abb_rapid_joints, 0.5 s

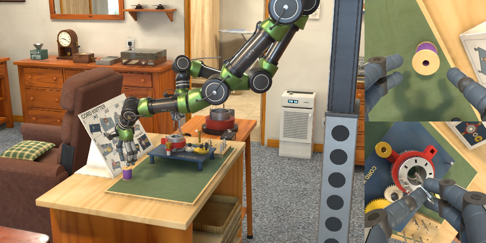R joints -25 22 87 20 -110 76, 574 -5 216, 31 -21 -93, 63 -68 36, 0, tips 0 -5 145, 12 7 147, -12 4 146. L joints 6 33 48 30 -54 127, 700 249 94, -3 2 -100, 82 -57 -3, 52, tips 0 35 146, 12 -34 147, -12 -34 147. Torso joints 804. Base. Camera -162 1936 795, 33 -90 -28, -94 -34 -1
T_ROB_R: MoveAbsJ [-24.5,22.2,87.2,20.4,-110.4,76.3], vmax, fine, tool0;
T_ROB_R: g_MoveTo 0.0;
T_ROB_R: Set_thumb [0.0,-5.4,144.7];
T_ROB_R: Set_index [11.5,6.5,146.5];
T_ROB_R: Set_middle [-11.5,4.2,145.5];
T_ROB_L: MoveAbsJ [6.4,32.9,48.2,30.0,-54.4,126.8], vmax, fine, tool0;
T_ROB_L: g_MoveTo 51.6;
T_ROB_L: Set_thumb [0.0,34.7,145.7];
T_ROB_L: Set_index [11.5,-33.9,146.8];
T_ROB_L: Set_middle [-11.5,-34.0,146.6];
Set_torso [803.6];
Set_base [0.0,0.0,0.0];

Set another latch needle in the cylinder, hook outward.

T_ROB_R: MoveAbsJ [-25.0,31.3,68.3,21.9,-109.7,81.7], vmax, fine, tool0;
T_ROB_R: Set_thumb [0.0,-1.7,143.0];
T_ROB_R: Set_index [11.5,2.2,145.1];
T_ROB_R: Set_middle [-11.5,2.0,144.7];
T_ROB_L: MoveAbsJ [6.4,32.7,48.6,30.0,-54.5,126.9], vmax, fine, tool0;
T_ROB_L: g_MoveTo 52.0;
T_ROB_L: Set_thumb [0.0,35.0,145.7];
T_ROB_L: Set_middle [-11.5,-34.2,146.5];
